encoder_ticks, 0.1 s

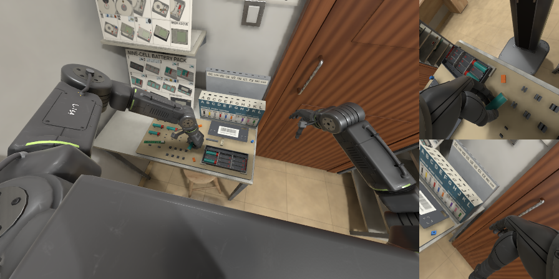R joints 28 52 -32 112 41 -71 30, 527 -263 215, 0 0 -100, 99 14 0, 81, tips 13 -10 103, 18 89 104, 3 89 105, -11 90 102, -24 88 86. L joints 83 36 -126 98 85 -44 -44, 427 172 66, 13 44 -89, 25 86 45, 14, tips 13 -27 104, 19 -54 105, 5 -53 105, -9 -35 48, -18 -34 43. Torso joints 842. Base. Head 12 60. Camera 120 13 695, 49 11 -87, 21 -98 0
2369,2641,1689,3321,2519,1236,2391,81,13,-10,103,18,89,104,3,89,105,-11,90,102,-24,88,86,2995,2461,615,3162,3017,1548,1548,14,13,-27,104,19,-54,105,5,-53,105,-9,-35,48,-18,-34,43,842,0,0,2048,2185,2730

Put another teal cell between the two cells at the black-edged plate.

2369,2641,1690,3321,2520,1237,2390,81,13,-10,103,18,89,104,3,89,105,-11,90,102,-24,88,86,2969,2396,651,3142,3124,1485,1151,0,14,-38,100,19,-49,103,5,-48,103,-9,-35,47,-18,-35,43,842,0,0,2048,2185,2730
